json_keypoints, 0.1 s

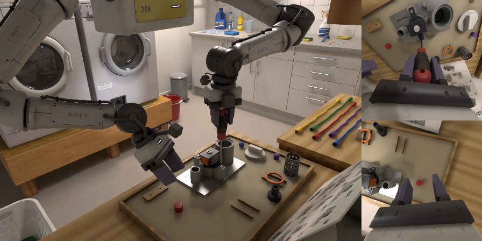R 348 -224 163, 55 25 -80, 42 -91 0, 46. L 337 -11 231, -1 0 -100, 50 87 0, 32. Base. Camera 761 -579 570, -65 62 -43, 70 71 -4
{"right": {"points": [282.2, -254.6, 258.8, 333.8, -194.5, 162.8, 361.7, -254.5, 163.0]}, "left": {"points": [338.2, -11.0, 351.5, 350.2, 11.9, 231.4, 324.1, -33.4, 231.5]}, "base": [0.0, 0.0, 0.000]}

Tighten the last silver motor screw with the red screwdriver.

{"right": {"points": [282.1, -255.0, 259.1, 333.6, -194.9, 163.0, 361.6, -254.9, 163.3]}, "left": {"points": [337.7, -10.1, 348.5, 346.4, -4.9, 228.5, 329.1, -15.1, 228.5]}, "base": [0.0, 0.1, 0.000]}
